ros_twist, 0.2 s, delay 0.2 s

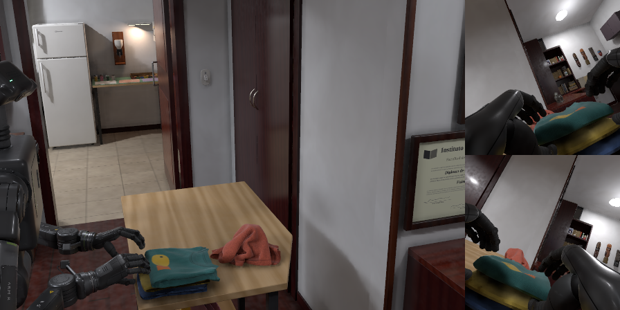R 321 -69 86, 73 35 -59, 64 -2 77, 47, tips 15 16 124, 21 77 125, 4 78 125, -13 78 122, -28 80 110. L 326 54 85, 69 -41 -60, -64 3 -77, 47, tips 15 -16 124, 21 -78 125, 4 -77 125, -12 -78 122, -27 -80 109. Base. Camera 227 -1369 834, 28 91 -30, 95 -30 -3

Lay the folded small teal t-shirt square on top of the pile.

right_twist: {linear: {x: -0.004, y: -0.002, z: -0.007}, angular: {x: 0.00, y: -0.03, z: -0.01}}
right_gripper: {position: 0.046}
right_thumb: {thumb_x: 0.000, thumb_y: 0.000, thumb_z: 0.000}
right_index: {index_x: 0.000, index_y: 0.000, index_z: 0.000}
right_middle: {middle_x: 0.000, middle_y: 0.000, middle_z: 0.000}
right_ring: {ring_x: 0.000, ring_y: 0.000, ring_z: 0.000}
right_little: {little_x: 0.000, little_y: 0.000, little_z: 0.000}
left_twist: {linear: {x: -0.003, y: 0.001, z: -0.008}, angular: {x: 0.00, y: 0.00, z: 0.00}}
left_gripper: {position: 0.047}
left_thumb: {thumb_x: 0.000, thumb_y: 0.000, thumb_z: 0.000}
left_index: {index_x: 0.000, index_y: 0.000, index_z: 0.000}
left_middle: {middle_x: 0.000, middle_y: 0.000, middle_z: 0.000}
left_ring: {ring_x: 0.000, ring_y: 0.000, ring_z: 0.000}
left_little: {little_x: 0.000, little_y: 0.000, little_z: 0.000}
cmd_vel: {linear: {x: 0.000, y: 0.000}, angular: {z: 0.00}}
